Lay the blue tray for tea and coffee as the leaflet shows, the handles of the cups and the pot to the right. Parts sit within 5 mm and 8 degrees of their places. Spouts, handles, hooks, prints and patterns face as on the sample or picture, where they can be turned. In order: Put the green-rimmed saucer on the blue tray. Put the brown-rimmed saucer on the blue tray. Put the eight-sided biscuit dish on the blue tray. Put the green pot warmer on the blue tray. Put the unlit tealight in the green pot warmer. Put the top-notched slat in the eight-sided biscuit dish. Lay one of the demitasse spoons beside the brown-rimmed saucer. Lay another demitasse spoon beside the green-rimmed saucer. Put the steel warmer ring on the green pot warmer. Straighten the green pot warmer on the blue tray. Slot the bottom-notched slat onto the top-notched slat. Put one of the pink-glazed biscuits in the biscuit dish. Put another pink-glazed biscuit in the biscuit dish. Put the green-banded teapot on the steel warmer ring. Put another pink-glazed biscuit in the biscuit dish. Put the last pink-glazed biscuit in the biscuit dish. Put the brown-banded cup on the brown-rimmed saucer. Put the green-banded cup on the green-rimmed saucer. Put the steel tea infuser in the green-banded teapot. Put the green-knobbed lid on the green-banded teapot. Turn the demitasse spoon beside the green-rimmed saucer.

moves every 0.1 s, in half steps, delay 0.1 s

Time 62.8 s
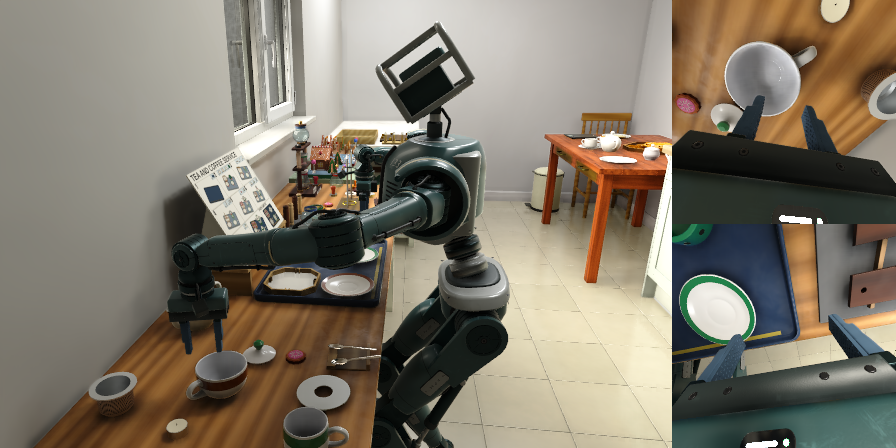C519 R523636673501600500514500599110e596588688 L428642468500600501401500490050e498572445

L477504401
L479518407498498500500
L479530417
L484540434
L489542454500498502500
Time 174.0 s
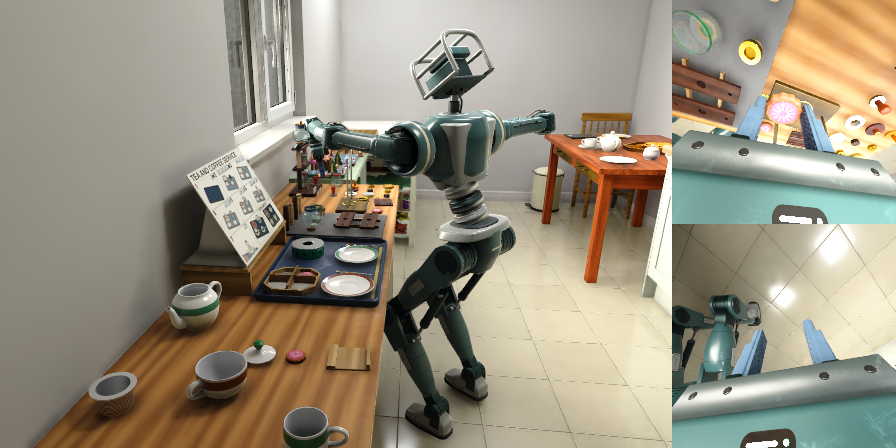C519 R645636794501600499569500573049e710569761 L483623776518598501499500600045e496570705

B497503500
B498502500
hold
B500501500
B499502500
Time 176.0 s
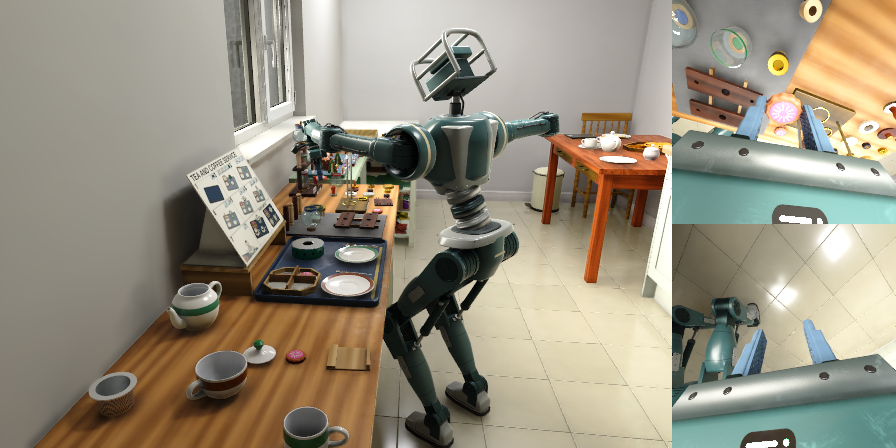C519 R642636780501600499569500573049e708569747 L481623762518598501499500600045e494570691

hold
B499501500
hold
B499502500
B498503500
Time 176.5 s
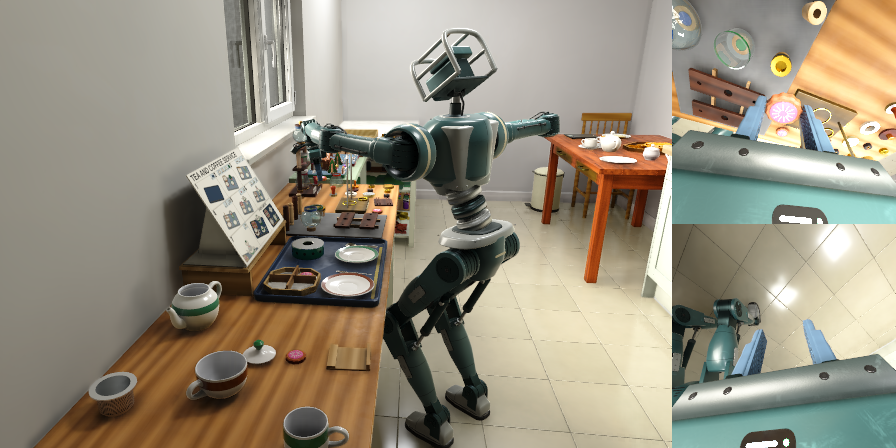C519 R642636779501600499569500573049e707569745 L481623761518598501499500600045e494570689

B497504500
B496505500
B495506500
B494507500
B493507500
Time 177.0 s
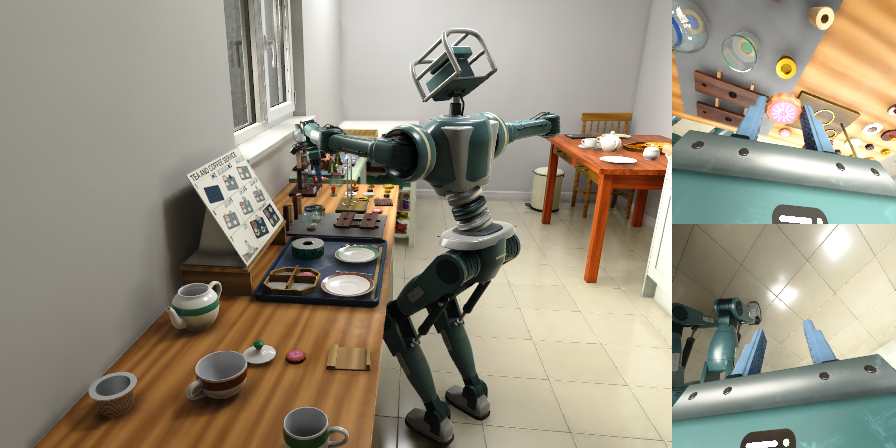C519 R642636776501600499569500573049e707569742 L480623758518598501499500600045e493570687

B493507500
B494508500
B494508500
B494508500
B494507500
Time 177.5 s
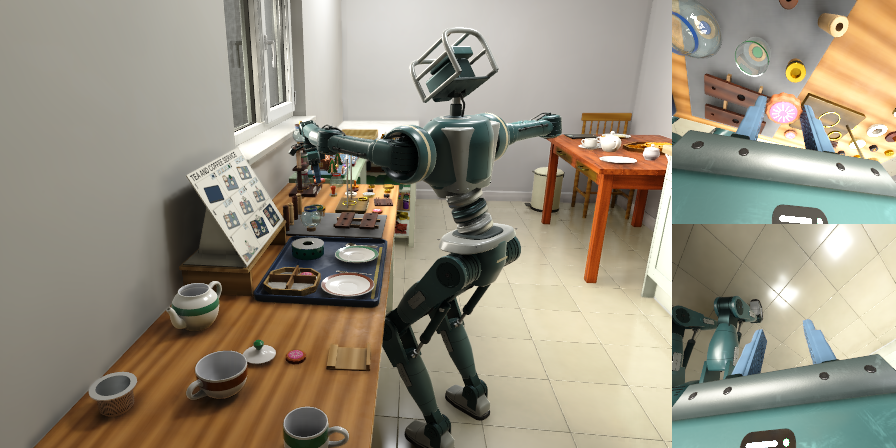C519 R641636770501600499569500573049e706569737 L479623752518598501499500600045e493570681

B494506500
B495505500
B496505500
B497504500
hold
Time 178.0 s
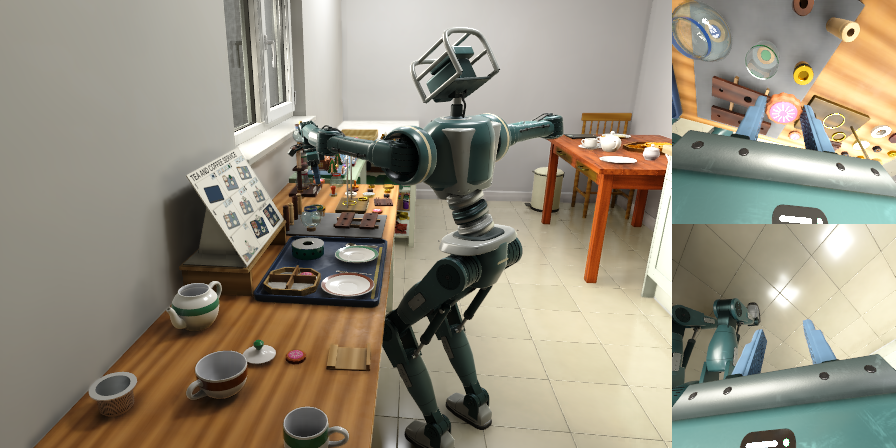C519 R640636766501600499569500573049e705569733 L479623748518598501499500600045e492570677

hold
B500501500
B499502500
B497503500
B496504500
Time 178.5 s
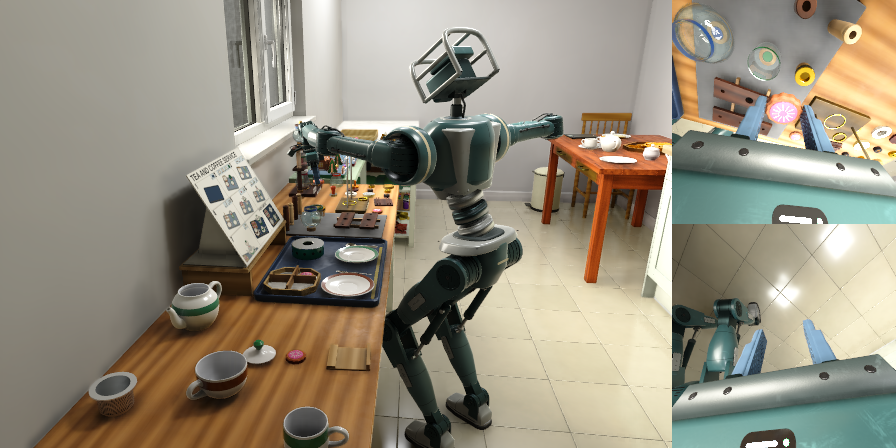C519 R640636765501600499569500573049e705569732 L479623747518598501499500600045e492570676

B495505500
B495506500
B494507500
B494508499
B494508499
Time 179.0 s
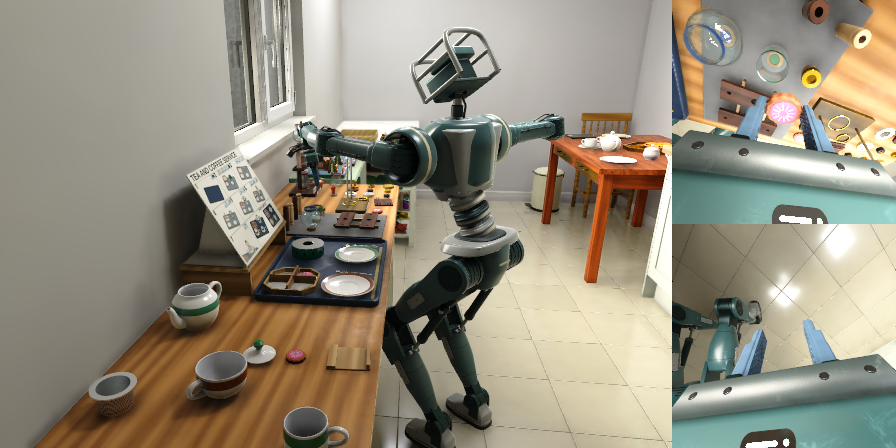C519 R639636761501600499569500573049e705569728 L478623743518598501499500600045e491570672

B494508500
B493508501
B493507500
B494507500
B495506500
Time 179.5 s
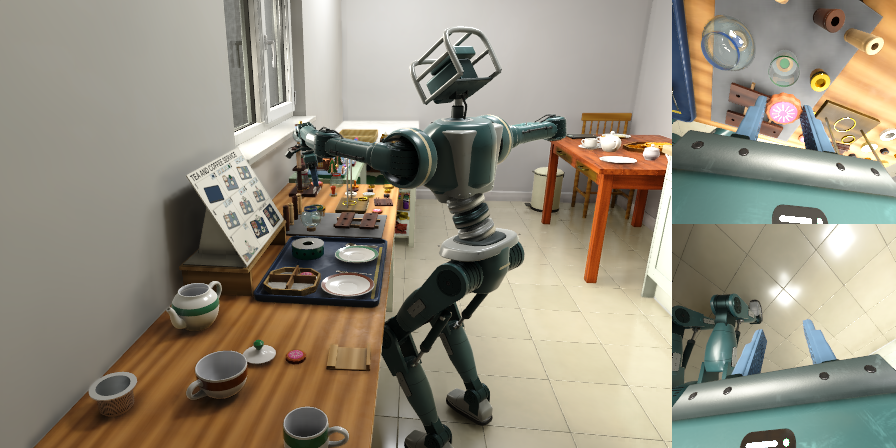C519 R639636755501600499569500573049e704569722 L478623738518598501499500600045e490570667

B496505500
B497504500
B497503500
hold
B499501500
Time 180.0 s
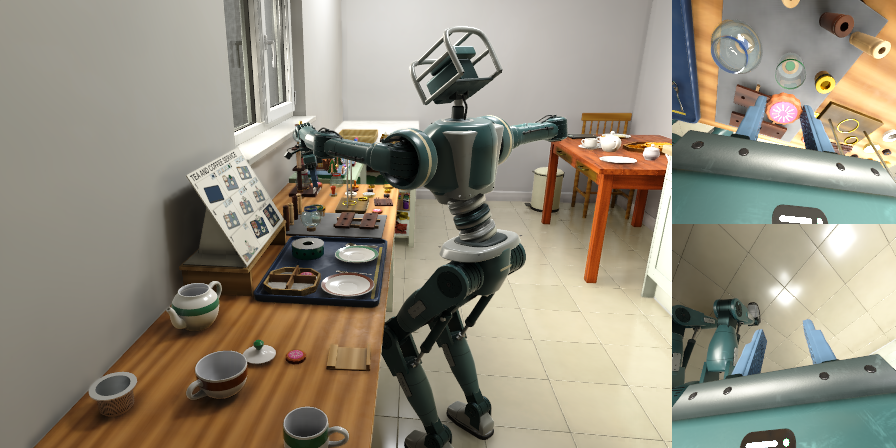C519 R638636753501600499569500573049e703569719 L477623735518598501499500600045e490570663

hold
B499502500
B498504500
B496505500
B495505500
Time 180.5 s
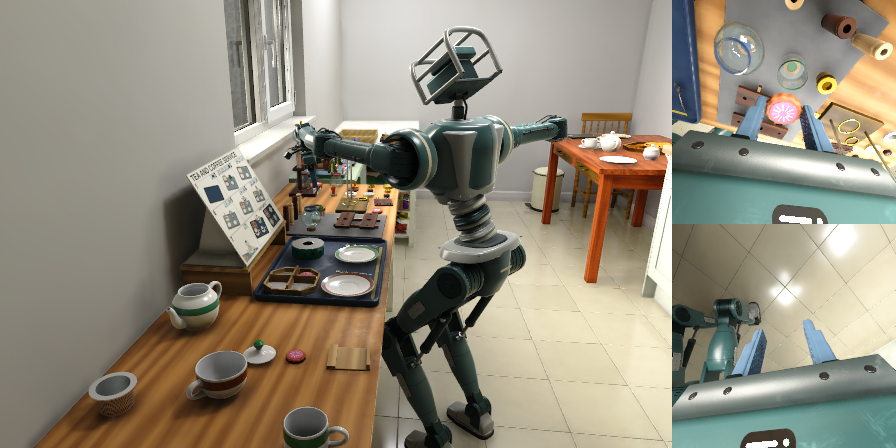C519 R638636751501600499569500573049e703569718 L477623734518598501499500600045e490570662

B494506500
B494507500
B494508500
B494508500
B494508500
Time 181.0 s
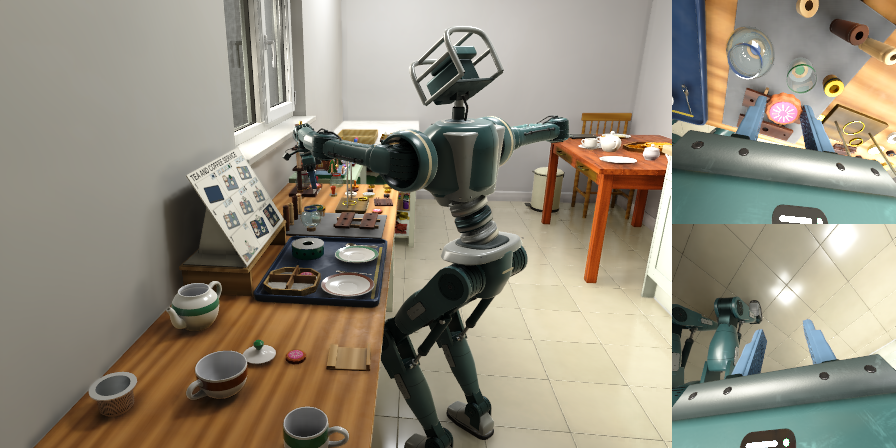C519 R637636746501600499569500573049e702569713 L476623729518598501499500600045e489570658

B493507500
B493507500
B494507500
B495507500
B496506500
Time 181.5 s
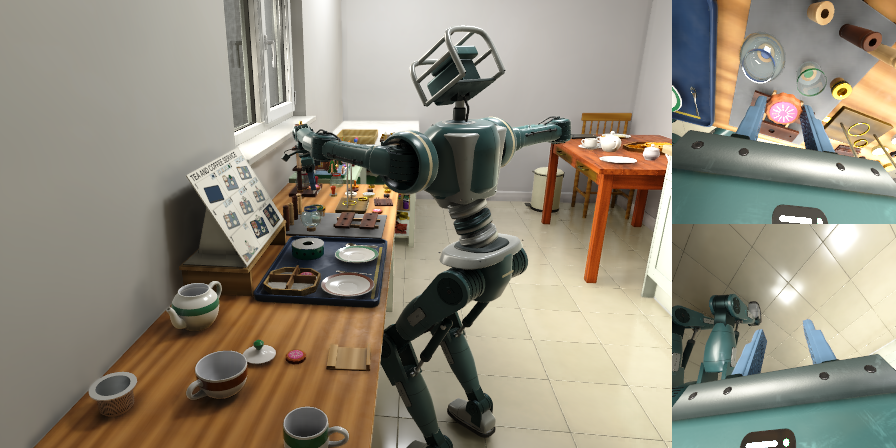C519 R636636741501600499569500573049e702569708 L475623724518598501499500600045e488570652

B497504500
B497503500
hold
hold
B499501500
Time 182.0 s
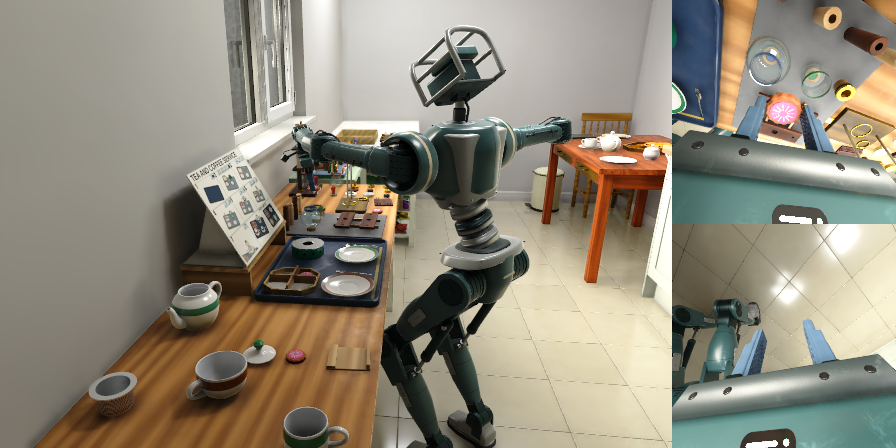C519 R636636739501600499569500573049e701569705 L475623721518598501499500600045e488570650

B497503500
B496505500
B495507500
B494507500
B494507500
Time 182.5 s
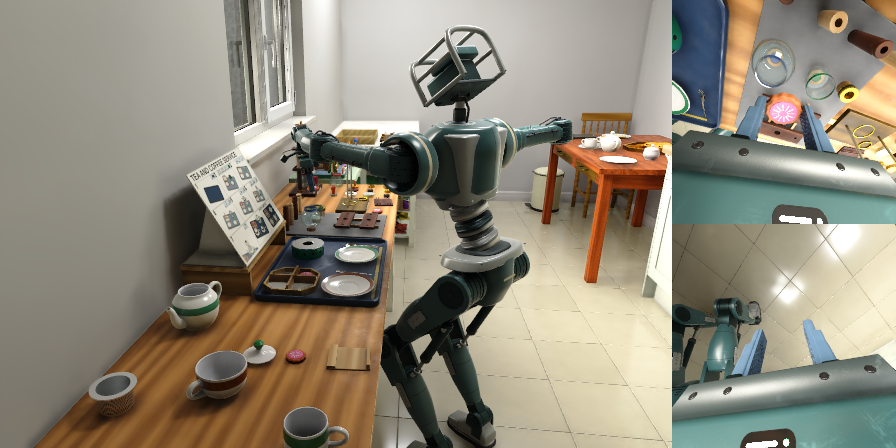C519 R636636736501600499569500573049e701569703 L474623719518598501499500600045e487570647

B495506500
B496505500
hold
hold
hold
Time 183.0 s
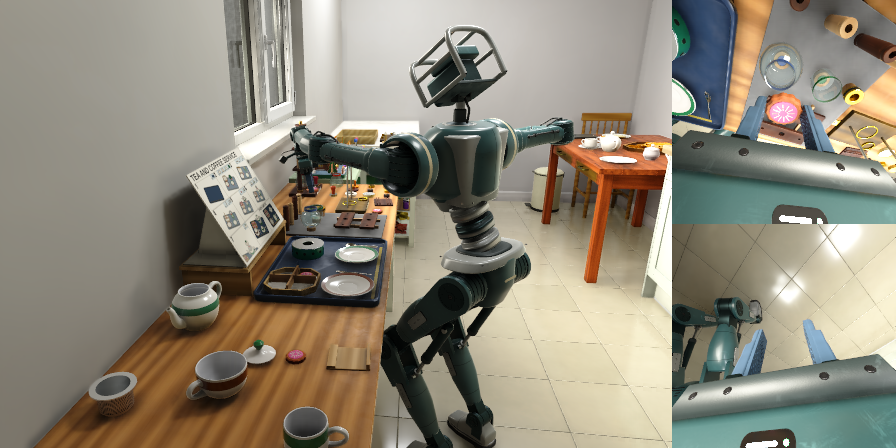C519 R635636733501600499569500573049e700569699 L474623715518598501499499600045e487570643

hold
hold
L493510457500510500500
L486518412500522500500
L481522389500526498500
